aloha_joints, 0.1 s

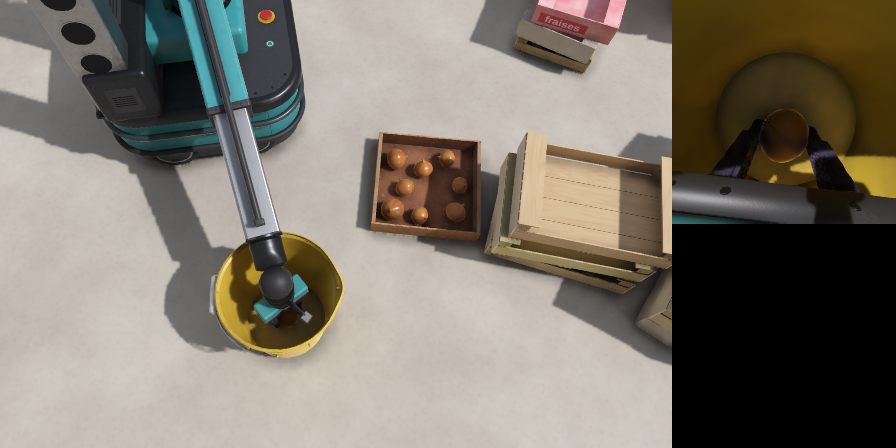R joints 82 71 262 0 -71 158, 150 -734 27, 0 0 -100, -87 -50 0, 60. Torso joints 26. Camera 221 -1122 1452, 6 40 -91, 99 -15 0
[1.436, 1.244, 0.262, 0.001, -1.241, 2.755, 0.47, 0.026]

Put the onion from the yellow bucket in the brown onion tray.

[1.436, 1.253, 0.260, 0.001, -1.249, 2.754, 0.44, 0.026]
